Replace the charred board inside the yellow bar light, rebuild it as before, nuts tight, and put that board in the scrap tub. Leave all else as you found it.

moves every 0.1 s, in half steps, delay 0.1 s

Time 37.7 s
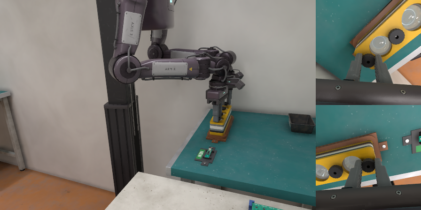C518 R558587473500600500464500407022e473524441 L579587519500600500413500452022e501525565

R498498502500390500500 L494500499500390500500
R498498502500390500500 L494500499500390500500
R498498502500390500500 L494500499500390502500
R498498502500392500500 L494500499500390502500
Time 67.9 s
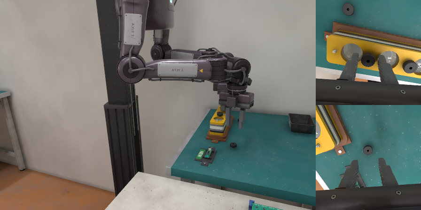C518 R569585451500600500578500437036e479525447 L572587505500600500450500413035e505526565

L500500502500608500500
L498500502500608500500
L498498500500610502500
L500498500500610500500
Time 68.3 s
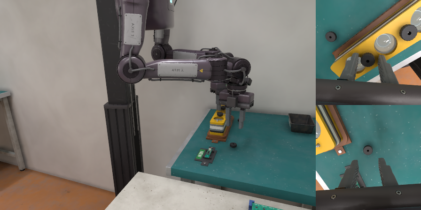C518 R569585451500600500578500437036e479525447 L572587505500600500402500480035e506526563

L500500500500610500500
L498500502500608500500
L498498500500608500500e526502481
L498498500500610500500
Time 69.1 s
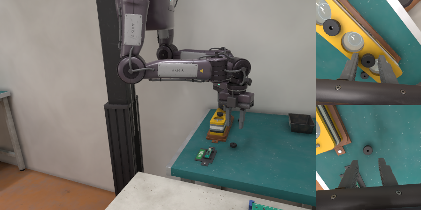C518 R569585451500600500578500437036e479526447 L572587505500600500482500598035e513527559

L498500502500610500500e502500498
L498498502500610500500e502500500
L500498500500610500500e502500500
L498500500500602500479e504500498
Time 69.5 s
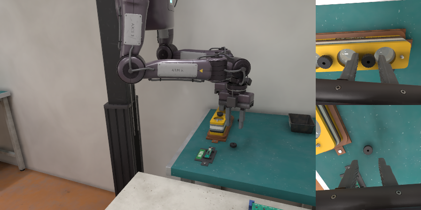C518 R569585451500600500578500437036e479525447 L572587505500600500570500571035e513526559

L498500502500562500500
L498498502500522500500
L498498500
hold
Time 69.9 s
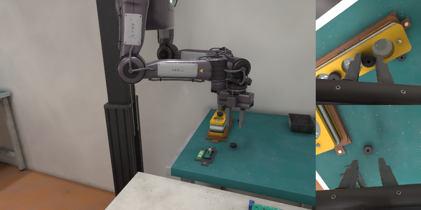C518 R569585451500600500578500437036e479525447 L572587505500600500587500549022e513526558

hold
hold
L498500500500500498492
hold
hold
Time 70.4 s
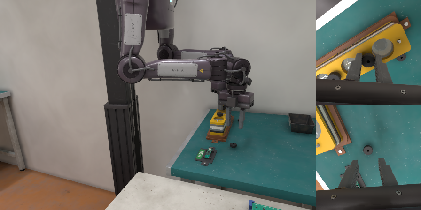C518 R569585451500600500578500437036e479525447 L572587505500600500587500549022e513526558

L498500500500452500500
L498500500500404500500
L498500500500390498500
L498500500500388498500
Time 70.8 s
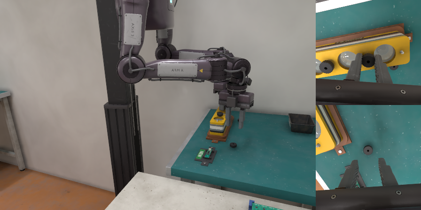C518 R569585451500600500578500437036e479525447 L572587505500600500547500588022e510526560

L498500500500390500500
L498500500500390500500
L498500500500390500500
L498500502500390500500
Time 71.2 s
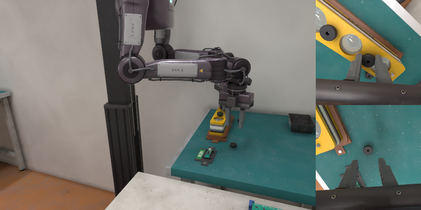C518 R569585451500600500578500437036e479526447 L572587505500600500464500593022e507526563

L498500502500390500500
L498500502500390500500
L496500502500392500500
L496500502500392500500
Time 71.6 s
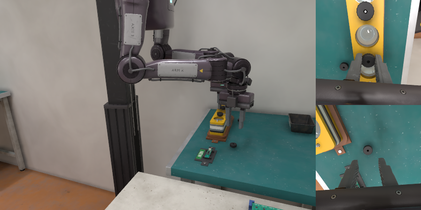C518 R569585451500600500578500437036e479526447 L573587505500600500406500535022e505526565

L496500502500390500500
L496500502500390500500
L496500502500390500500
L496500502500392500500
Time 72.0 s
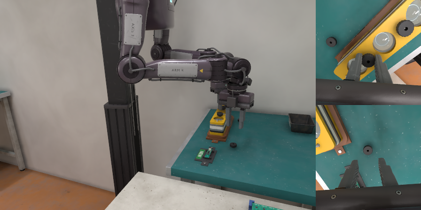C518 R569585451500600500578500437036e479525447 L573587505500600500412500452022e505526565

L496500502500392502500
L496500500500390502500
L496500500500390500500
L496500500500390500500e518504482
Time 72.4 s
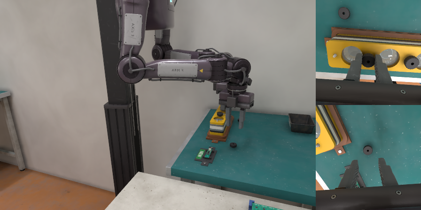C518 R569585451500600500578500437036e479525447 L573587505500600500478500402022e507526564

L496500500500390500500
L496500500500392502500
L496500500500392502500
L496500500500390500500
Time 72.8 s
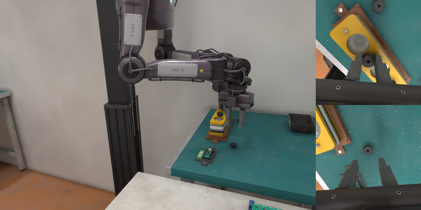C518 R569585451500600500578500437036e479526447 L573587505500600500558500419022e511526560

L496500500500390500500e510500481
L496500500500390500500e505500490
L496500500500390500500e501500494
L496500500500392500500e498500496
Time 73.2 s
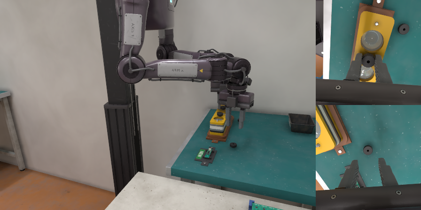C518 R569585451500600500578500437036e479525447 L572587505500600500600500491022e512526558

L496500500500392500500e498500498
L498500500498392500500e498502496
L498500500498390500500e498502496
L498498500500398500500e502500498
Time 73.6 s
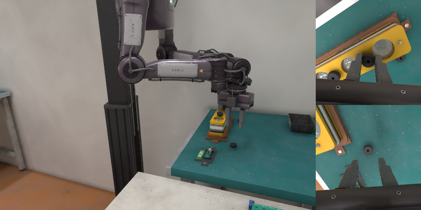C518 R569585451500600500578500437036e479526447 L572587505500600500572500569022e512527558

L498494500500438500500
L498490500500480500500
hold
hold
